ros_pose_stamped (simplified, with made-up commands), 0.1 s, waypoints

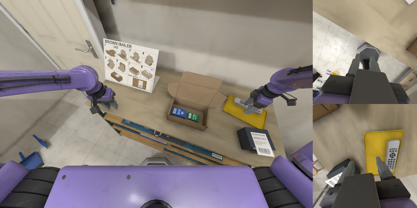R 430 -520 981, 0 1 -100, 87 -50 -1, 65. L 403 227 1031, 5 -9 -99, -1 -100 9, 30. Base. Head 0 57. Camera 120 0 1496, 54 0 -84, 0 -100 0
right_pose: {position: {x: 0.4297, y: -0.5202, z: 0.9809}, orientation: {x: -0.865, y: -0.502, z: -0.002, w: 0.006}}
right_gripper: {position: 0.0655}
left_pose: {position: {x: 0.4029, y: 0.2270, z: 1.0307}, orientation: {x: 0.999, y: -0.002, z: 0.027, w: 0.045}}
left_gripper: {position: 0.0305}
base: {forward: 0.0000, left: 0.0000, turn_left: 0.000}
head: {pan: 0.000, tilt: 1.001}

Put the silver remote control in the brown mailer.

right_pose: {position: {x: 0.4850, y: -0.6384, z: 0.9478}, orientation: {x: -0.870, y: -0.492, z: -0.001, w: 0.002}}
left_pose: {position: {x: 0.4026, y: 0.2272, z: 1.0309}, orientation: {x: 0.999, y: -0.002, z: 0.030, w: 0.044}}
base: {forward: -0.0001, left: 0.0000, turn_left: 0.000}
head: {pan: 0.002, tilt: 0.999}
